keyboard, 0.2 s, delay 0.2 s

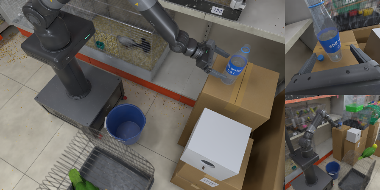R 333 672 530, 89 37 -28, -30 1 -95, 110. Camera 1579, -2 86 50, 100 2 0

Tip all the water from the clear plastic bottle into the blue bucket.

> d14 f2 s4
